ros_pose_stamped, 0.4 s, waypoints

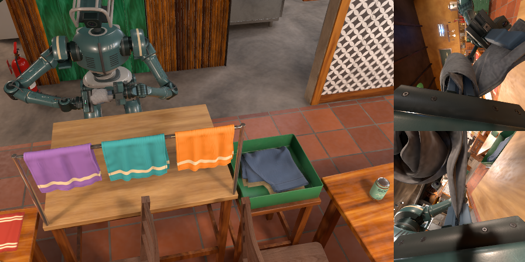R 381 1 1015, 1 100 0, 70 -1 -72, 4. L 436 -26 1090, 0 -100 1, 30 -1 -96, 4. Base. Camera 1953 112 2242, -70 17 -69, 22 98 1
right_pose: {position: {x: 0.3812, y: 0.0006, z: 1.0153}, orientation: {x: -0.657, y: -0.261, z: -0.271, w: 0.653}}
right_gripper: {position: 0.0043}
left_pose: {position: {x: 0.4363, y: -0.0255, z: 1.0898}, orientation: {x: 0.104, y: 0.696, z: -0.702, w: 0.107}}
left_gripper: {position: 0.0044}
base: {forward: 0.0000, left: 0.0000, turn_left: 0.000}

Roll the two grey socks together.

right_pose: {position: {x: 0.3678, y: -0.0039, z: 1.0376}, orientation: {x: -0.687, y: -0.164, z: -0.174, w: 0.686}}
right_gripper: {position: 0.0001}
left_pose: {position: {x: 0.4363, y: -0.0256, z: 1.0899}, orientation: {x: 0.073, y: 0.699, z: -0.707, w: 0.077}}
left_gripper: {position: 0.0035}
base: {forward: 0.0000, left: 0.0001, turn_left: 0.000}
